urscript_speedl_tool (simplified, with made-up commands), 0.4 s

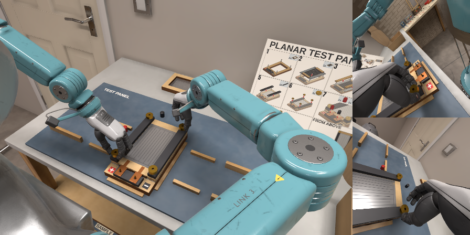R 22 527 567, 0 100 0, -39 0 92, 32, tips 15 24 124, 24 71 126, 6 70 125. L -172 546 459, 0 100 1, -94 0 34, 17, tips 16 -30 124, 24 -63 126, 6 -62 125. Base. Camera 614, 0 67 74, 100 0 0

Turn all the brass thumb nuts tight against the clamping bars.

right: speedl(in_tool([-0.001, 0.000, 0.007, 0.02, -0.01, -1.04]), a=5)
right: rq_move(172)
right: set_thumb([0.000, 0.000, 0.000])
right: set_index([0.000, 0.000, 0.000])
right: set_middle([0.000, 0.000, 0.000])
left: speedl(in_tool([0.000, 0.000, 0.001, 0.01, 0.00, 1.03]), a=5)
left: rq_move(248)
left: set_thumb([0.000, 0.000, 0.000])
left: set_index([0.000, 0.000, 0.000])
left: set_middle([0.000, 0.000, 0.000])
set_base([0.000, 0.000, 0.000])
